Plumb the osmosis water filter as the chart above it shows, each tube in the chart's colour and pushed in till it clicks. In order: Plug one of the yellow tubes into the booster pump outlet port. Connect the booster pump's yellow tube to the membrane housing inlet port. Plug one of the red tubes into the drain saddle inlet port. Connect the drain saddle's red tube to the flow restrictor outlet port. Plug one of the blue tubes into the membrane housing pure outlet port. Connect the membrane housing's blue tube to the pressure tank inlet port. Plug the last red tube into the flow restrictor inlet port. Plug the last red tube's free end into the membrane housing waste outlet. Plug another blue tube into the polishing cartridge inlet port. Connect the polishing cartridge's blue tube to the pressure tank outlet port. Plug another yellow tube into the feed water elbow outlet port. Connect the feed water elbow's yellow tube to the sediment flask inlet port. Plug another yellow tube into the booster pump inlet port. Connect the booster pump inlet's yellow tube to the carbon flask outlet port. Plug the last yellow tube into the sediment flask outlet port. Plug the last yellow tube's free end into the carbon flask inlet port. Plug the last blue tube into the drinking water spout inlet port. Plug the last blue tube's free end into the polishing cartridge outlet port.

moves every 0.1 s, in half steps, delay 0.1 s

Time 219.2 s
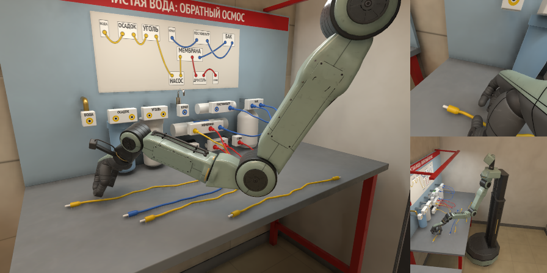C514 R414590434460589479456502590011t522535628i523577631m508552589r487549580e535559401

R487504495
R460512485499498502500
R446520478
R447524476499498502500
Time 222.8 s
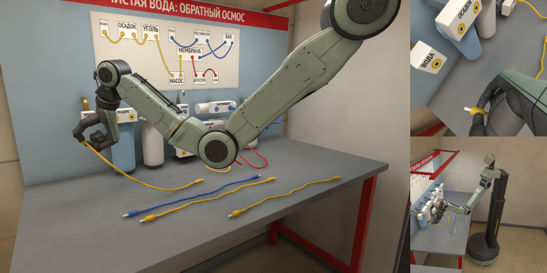C514 R407548439419558488545573552001t522540628i525567630m508554576r487552568e512543406

R497452572481534494500
R490466565487522495500
R483482557495510497500
R483494539498504499500t502510496i502491495
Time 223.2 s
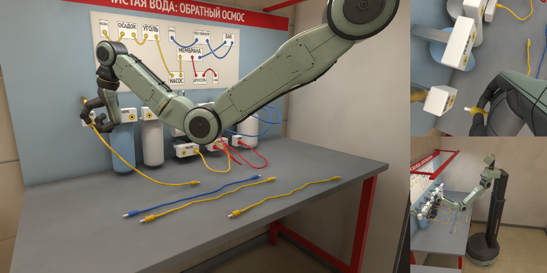C514 R406539455420560498557576531001t522540628i525567630m508554576r487552568e503530416

Rt502509496i502492495
Rt502508497i502493496r500500499
Rt502505498i501495497
R500500500
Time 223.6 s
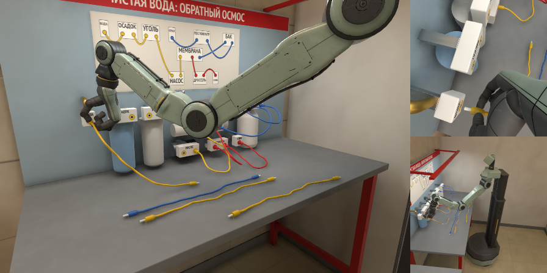C514 R404539458420560498557576530001t522540628i525568630m508554576r487552567e501527419

hold
R501500503
R503500504
R501500507
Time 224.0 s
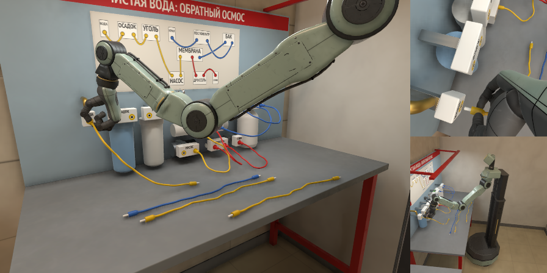C514 R404539458420560499557576530002t522540628i525568630m508554576r487552567e501527419

R497500510
R493500510
R493500508
R497500505
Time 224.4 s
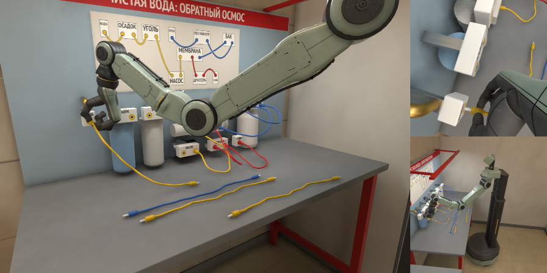C514 R403539460420560499557576530002t522540628i525568630m508554576r487552567e501526420

hold
hold
R497500501t502508497i501492496m500500501r500499501
R496498503t502511495i501489494
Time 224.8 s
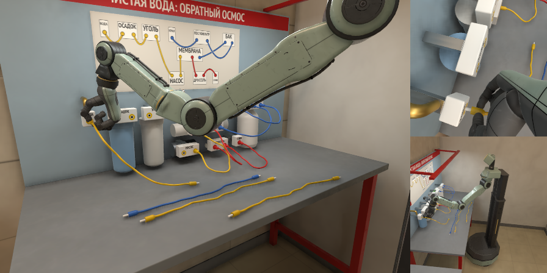C514 R403539461420560499557576530002t522540628i525568630m508554576r487552567e501525421

R495498504t502513494i502488493
R494498506t503515493i503486492
R493498508t504518492i504483490m500500499
R492498511t504520490i504481488
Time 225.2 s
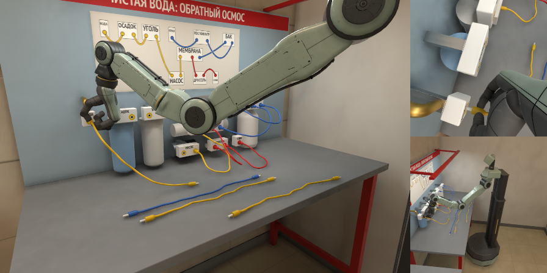C514 R402539461420560499557576530001t522541628i525568630m508554576r487551568e500524421

R491496516t505522488i505479486
R489496519t505524486i505477484
hold
hold
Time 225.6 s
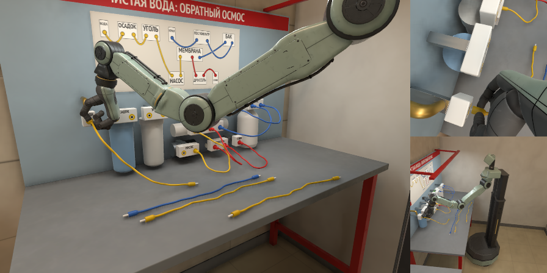C514 R402539462421561498557576530000t521542627i525568630m508554575r487551568e500523422

hold
R497500505t503513494i503487493
R500500500t500499500i500499500
R498498499i499500500
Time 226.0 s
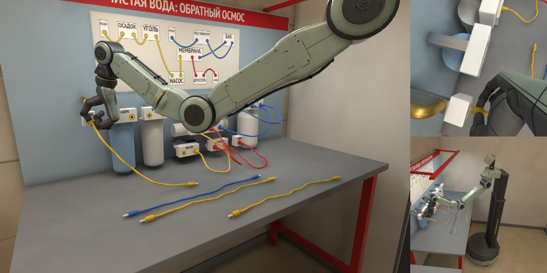C514 R402539462420560499557576530000t522542628i527568630m508554575r487551568e500524422

R497498501i498501500
R500498496t500500499i499500499
R505500491t500499499i499501499
R504502484t500496500i499503499
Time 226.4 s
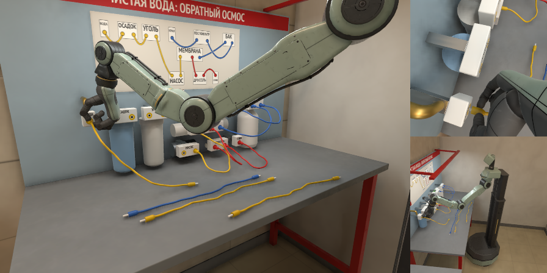C514 R402539461420560499557576530003t521540627i524570630m508554575r487551568e500525421

R502504480
Rt500498500
R501502498t500501500i500501500m500500501r500500501
Rt501501501i500502501m500499506r500498506
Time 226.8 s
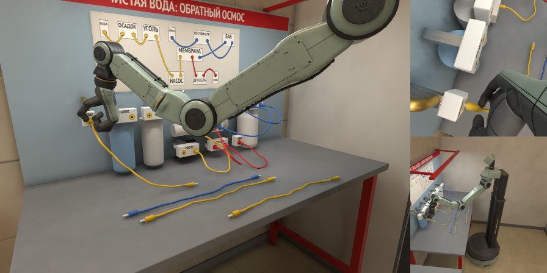C514 R402539459420560499557576530008t521537627i524573630m508554575r487551568e501526420

Rm500498509r500497508
Rm500498509r500498508
Rm500500507r500499506
R501500498t501501500i500498500m500501506r500500504
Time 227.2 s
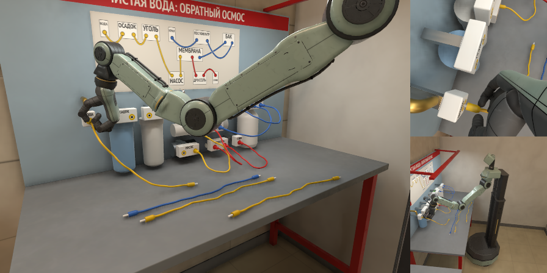C514 R402539459420560499557576530006t522538628i524575631m508551585r487548577e501526420

Rt500505500i500495500
hold
Ri501495500
Rt500502500i500498500
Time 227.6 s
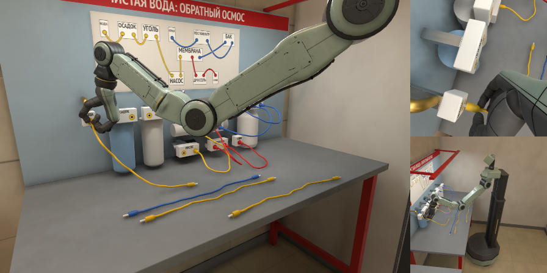C514 R403540459420560499557576530000t522542628i524570631m508553590r487548579e501526420

R500500500t500502501i500500499
Rt501503500
Rt501502498i501496498m499500499
Rt501508495i502489495m500500496r500500497
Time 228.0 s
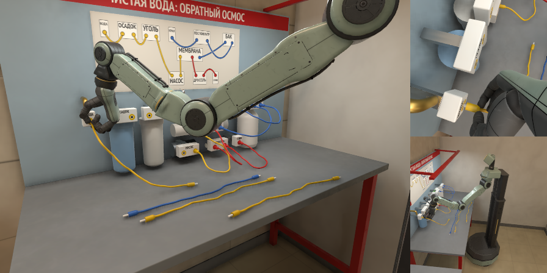C514 R403540459420560499557576530000t522544629i524571630m508553590r487548579e501526420

Rt502510494i503487494r500500496
Rt501511495i502488494m500500496
R499498502i502488494m500500496r500500497
R496496503t502513493i502487493m500500496r500500497
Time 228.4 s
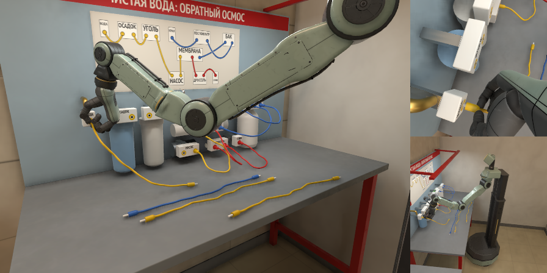C514 R403540459420560499557576530000t523545628i525568630m508553585r487548576e501526419

R493496508t502515492i503485492m500500496r500500497
R490494515t502517491i502482490m500500496r500501497
R488492523t503519489i502480488m500500496r500501497
R486494526t504521487i504478486m500500497r500501497
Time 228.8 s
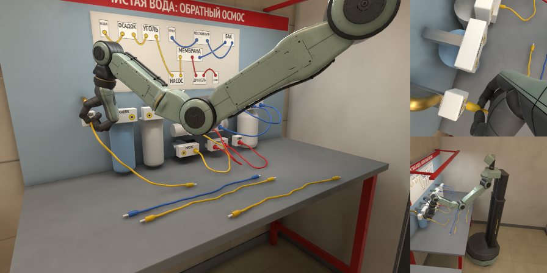C514 R402539459421561498558576530000t522546627i525568630m508553580r487549572e500525420

R484494530t505523485i505476484m500501497r500501497
R484494530t505523486
R486494526i505476485m500501498r500501498
Rr499502499
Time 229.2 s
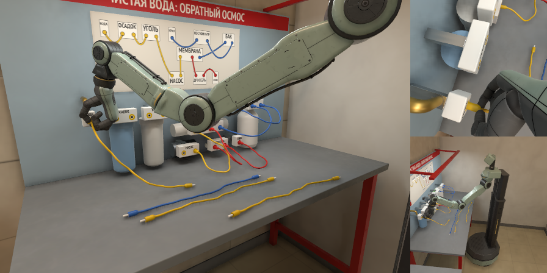C514 R401539460421561498558576530000t521546627i525568629m508554576r487550568e499523421

R492496514
R500498504
R501500503
R498498504
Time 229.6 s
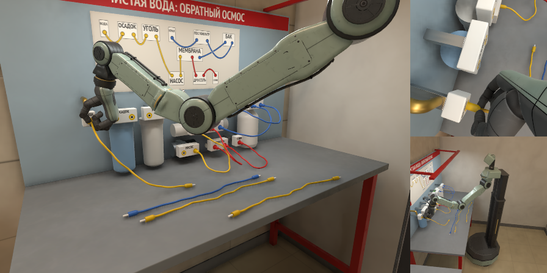C514 R401539460420560499557576530000t521546627i525568630m508554576r486552567e500524420

hold
R499498506
R498498504
R499500502t503516491i503483490m500499503r501499502
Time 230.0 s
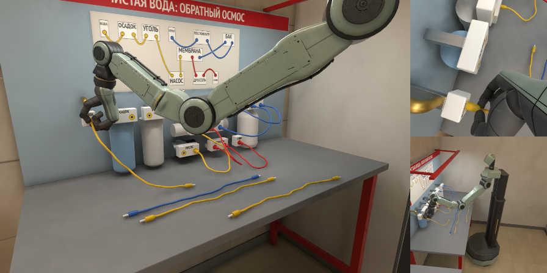C514 R402539460420560499557576530000t521546627i525568630m508554576r486552567e500524420

R500500500t502501498i501498497m500498508r501497508
Rt501491501i499508500m500499508r500499508
R503498499t500489502i498510501m500500507r500497508
R523486492t500489503i497510502m500500507r500499506
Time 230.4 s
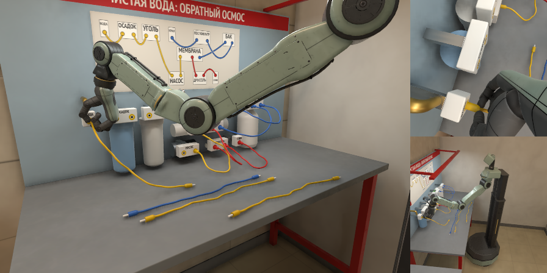C514 R402539460420560499557576530005t522539628i524574630m508552584r486550576e500525420

R545476484503498499500t500495501i499504501
R558492486509486496500t500499500
R556516489519472490500t500501500i500499500
R550542495527462483500t500501500i500499500
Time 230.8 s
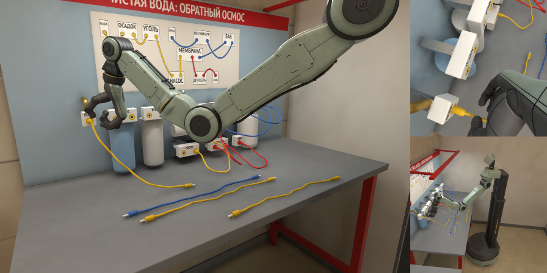C514 R413538457423563495556572542012t522534629i523578631m508552589r487549580e506533418

R547556498532456479500
R550562500533454477500
R555558500532452474500
R558554498531454472500
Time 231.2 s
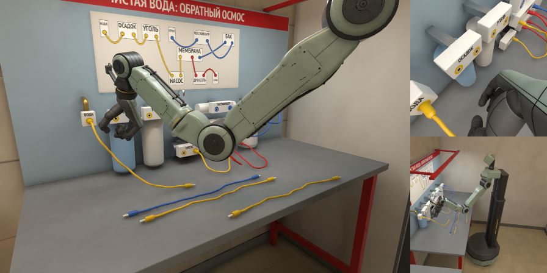C514 R425551456438578487545548575011t522535629i523578631m508552589r487549580e515544413

R562552500531454469500
R564552499530454466500
R569548499530456466500
R572542501529458463500
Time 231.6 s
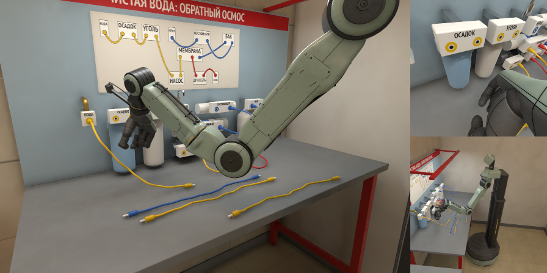C514 R438562456461591489526523594011t522535629i523578631m508552589r487549580e523551410

R576540503526458462500
R578536504525458459500
R582532504524460456500
R584526505522462455500
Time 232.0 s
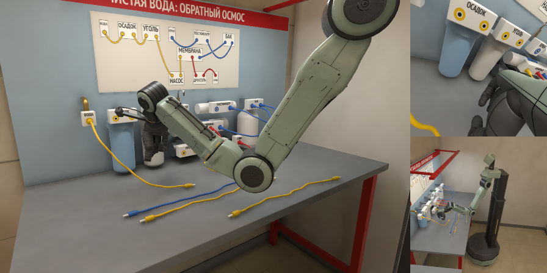C514 R457570457492600500497499600011t522535629i523578631m508552589r487549580e535559405

R584522505520464454500
R578518504519468456500
R572518505518470459500
R563526505513474464500
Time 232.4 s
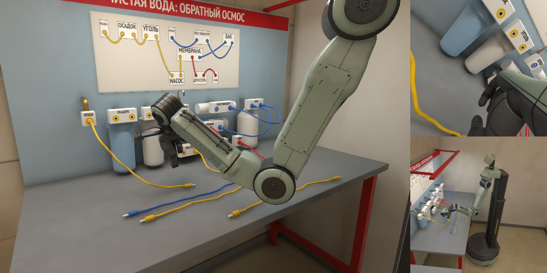C514 R476575459522596518469490594011t522535629i523578631m508552589r487549580e547564400

R555538503511480467500
R535548503507488479500
R517550502503494490500
R506532501
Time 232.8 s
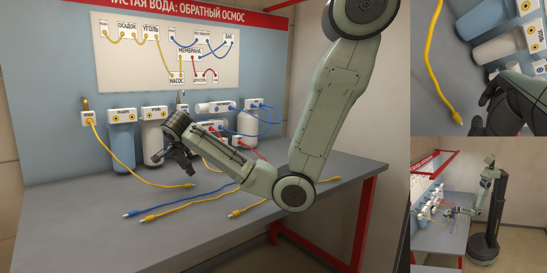C514 R487583460538588528455491589011t522535629i523578631m508552589r487549580e558568396

hold
hold
hold
hold
R498528499498500504500
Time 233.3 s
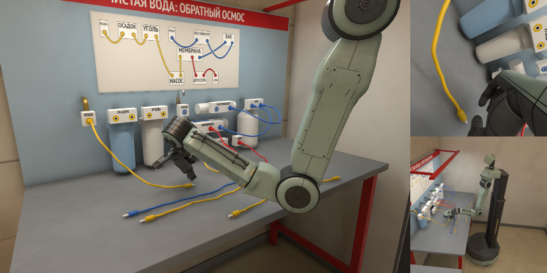C514 R488586460538588529454491588011t522535629i523578631m508552589r487549580e560568396

R498554499496500507500t500501500i500498500
R501556498497500505500t500504500i501495500
R501544498498500504500i501495500
R498524499t500504500i501495500
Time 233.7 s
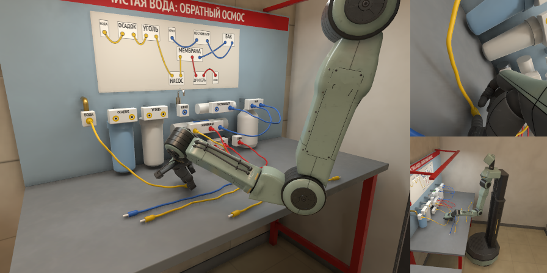C514 R487597460535590527455492589006t522538629i524574631m508552589r487549580e564569395

Ri500495500
R500504500i500495500
Rt501497500i500499500
Rt502502498i501496497m500500499r500500498
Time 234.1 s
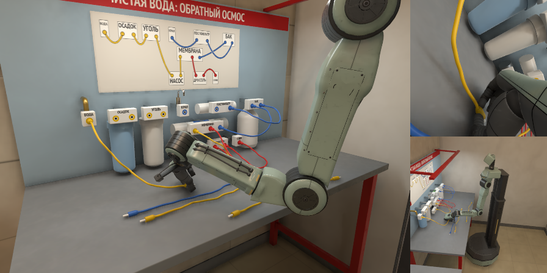C514 R487598460535590527455491589003t521539629i524570631m508552589r487549580e564569395

Rt502508496i502492495m500500496r500500496
R501500498501500498500t502512495i502489494
R500484500506500489500m500500496r500500496
R496466503509498480500i502490496m500500496r500500497
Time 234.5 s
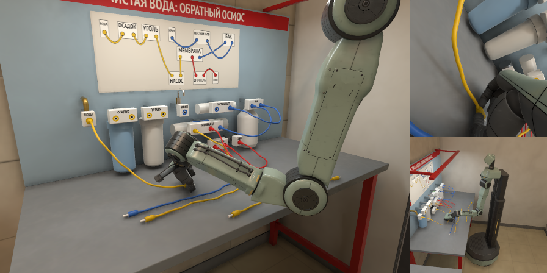C514 R488597460536589527454491589001t522540627i525569629m508552586r487549576e564569395

R484452500505490473500t501506498i501494498m500500496r500500497
R470446497497482471500t501504499i501495499m500500496r500501497
R455460496485472478500i500495498m500500496r500501497
R442482498473462487500m500500496r500501497
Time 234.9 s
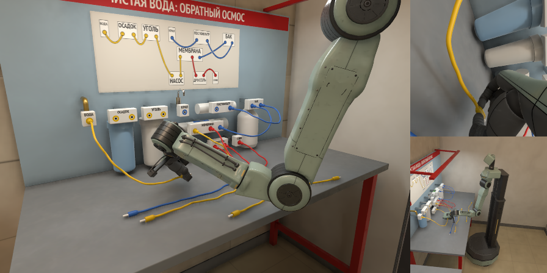C514 R482586460549581532442503581002t522540628i525569631m508552580r487550572e552566397

R434486500471454495500t501506498i501494497r500501497
R426478498470448502500t501507497i501493496m500501498r500501497
R424468497471442507500t501508496i502492495r500501498
R423460499475440512500t501510496i502491495m500502499r500501499
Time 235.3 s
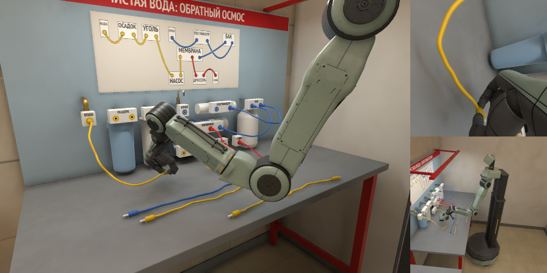C514 R467583459541586531419518555002t522540628i524568630m508553577r487551568e545563402

R426450498482440515500t502511495i502490495m500501499
R429440500488440518500t502512495i502489494
R432428499493440521500
R436420501496440525500t502513495i502487494
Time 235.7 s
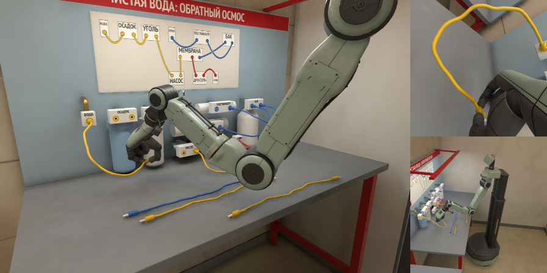C514 R450571459516593534401513511002t522541628i525568630m508554576r487551568e538559409

R443414501501442528500
R447410501504446530500
R453414506507452529500
R457424515508460527500
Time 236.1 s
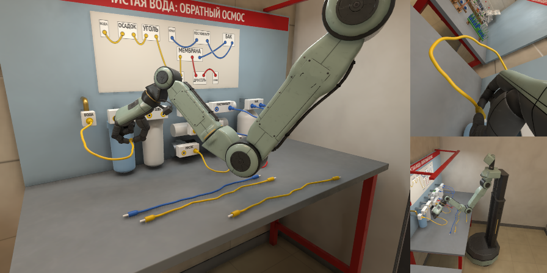C514 R436552460482591536405494468001t521541628i524568631m508554576r487551568e532554418

R459438530506470522500
R455452544505478516500
R461472551503488511500
R470490547502496505500
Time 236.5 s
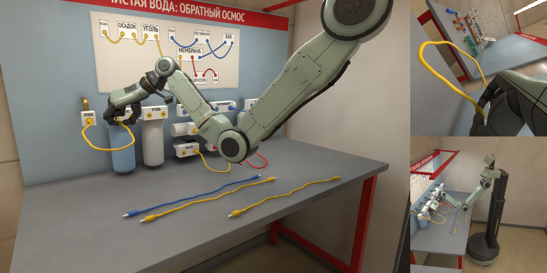C514 R426540467462586535416484448001t521541628i524568631m508554576r487551568e527547427

R484498525
R496498507
Rt502511495i502489494r500500499
Rt502507497i502493496
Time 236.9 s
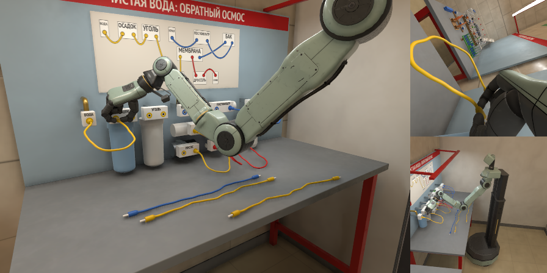C514 R422539472460585535417483447001t521541628i524568631m508554576r487552568e524543431

Rt501505498i501494497
hold
hold
Rt502506498
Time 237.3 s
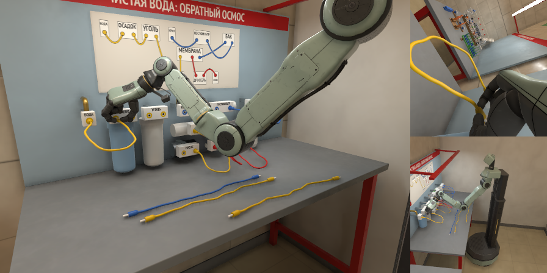C514 R423539472460585535417483447002t521540628i524568631m508554576r487551567e524544431

R500500500
R501500503
R500500504
R499500506
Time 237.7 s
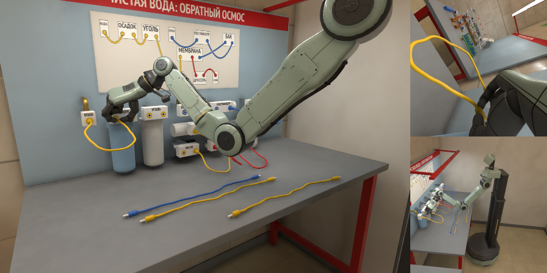C514 R423539472460585535417483447003t521539629i524568631m508554576r487551567e524544431

R499500506
R496498507
R493500508
R496500507
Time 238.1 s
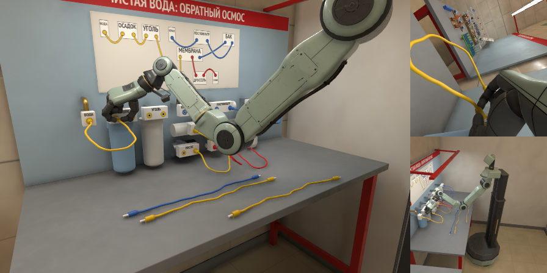C514 R422539474460585535417483447003t521539629i524568631m508554576r487551567e524543432

hold
hold
R500500500
hold
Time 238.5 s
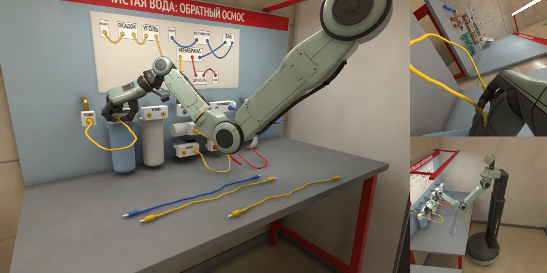C514 R422539475460585535417483447003t521539629i524568631m508554576r487551567e524542432

Rt502510496i502491495m500500501r500500501
R498500499t502513494i502489493
R497500501i502488493
R497500501t502513494m500500499
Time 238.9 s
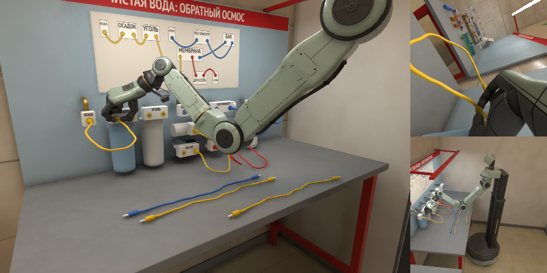C514 R421539474460585535417483447002t521540628i524568630m508554577r487551568e524542432

R497498501t502513495
R498498504
R497500505t502514494i503486493
R496500507t502517493i503484491
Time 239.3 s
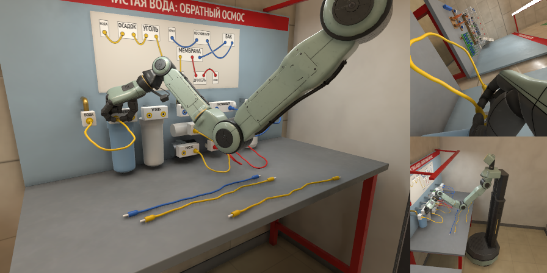C514 R421539475460585535417483447002t522540628i524568630m508554576r487551568e523542432

R495500509t503520491i504482489
R493500510t503522489i502480487
R491500513t503524487i503478485
R492498514t505527485i506476482
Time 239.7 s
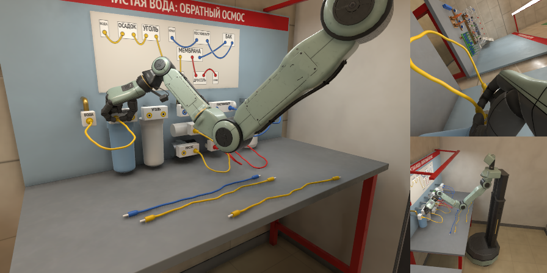C514 R420539476460585535417483447001t522541628i525567631m508554576r487551568e523541433

R493496512
R493498512t504526485
hold
hold
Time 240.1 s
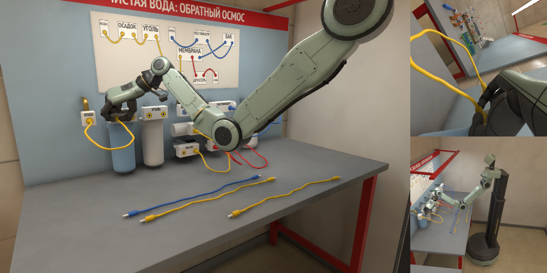C514 R420539476460585535417483447001t523541628i525567630m508554576r487551568e523541433

R498500504t502523488i505479486
R501500498t501510496i502490495
R501500498t500499500i500499500
R501500498i500500499
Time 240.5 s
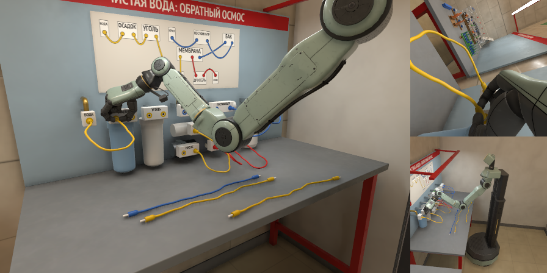C514 R420539476460585535417483448002t522540628i525568631m508554576r487551568e523541433

R502500496496500498500t501499500i500501500
R505500491495498497500
R508500489495498497500t501499499i500502499
R509502487495498497500t501496500i500503499
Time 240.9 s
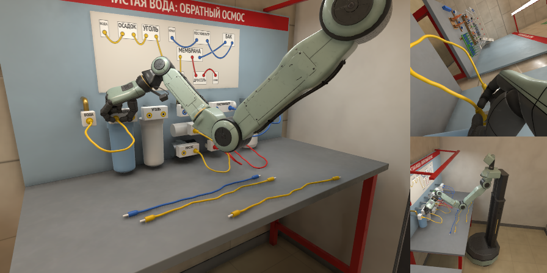C514 R421539475461586533417483447005t523538629i524570631m508554576r487551568e523541433

Rt500496499
R503500499t499499500i499504500m500499506r500498505
Rt499502500m500499507r500499506
Rt499503501m500500507r500499506
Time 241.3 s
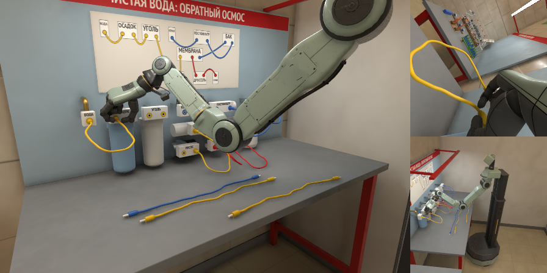C514 R422539473462587531417483447009t523535628i524574630m508553580r487550572e523541433

Rm500500507r500499506
Rm500500506r500499505
R500502500t500501500i500499500m500499505r500499505
Rt500504500i500495500
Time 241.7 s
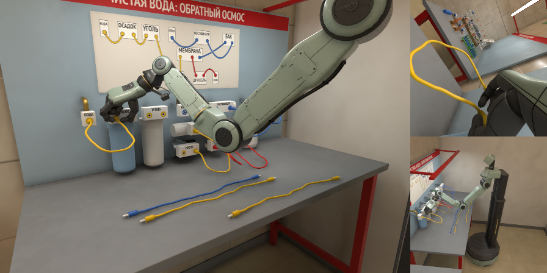C514 R422539473462587531417483447007t522537629i524575630m508553588r487549579e523541433

hold
Rt500504500i501495500
Rt500503500i501495500
Rt500498500i501495500
